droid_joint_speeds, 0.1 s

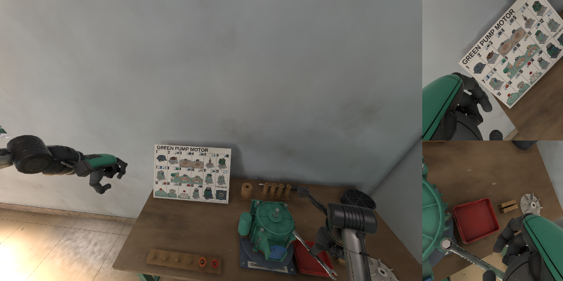R joints -7 -2 8 126 -16 -108 40, 327 -280 222, -22 26 -94, 53 -77 -34, 14, tips 17 26 107, 17 68 108, 7 43 74, -10 40 66, -21 39 59. L joints 33 105 -45 128 78 -38 25, 388 350 371, 0 0 -100, -98 21 0, 15, tips 17 -26 106, 18 -68 108, 6 -44 74, -10 -40 66, -21 -39 59. Torso joints 436. Base. Camera 89 10 755, 83 9 -55, 11 -99 0

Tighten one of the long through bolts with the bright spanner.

[-0.35, 0.13, 0.15, 0.16, 0.58, 0.46, 0.24, 0.85, 0.000, 0.000, 0.000, 0.000, 0.000, 0.000, 0.000, 0.000, 0.000, 0.000, 0.000, 0.000, 0.000, 0.000, 0.000, 0.01, 0.02, 0.01, 0.01, 0.02, -0.01, 0.00, 0.85, 0.000, 0.000, 0.000, 0.000, 0.000, 0.000, 0.000, 0.000, 0.000, 0.000, 0.000, 0.000, 0.000, 0.000, 0.000, -0.006, 0.000, 0.000, 0.00]
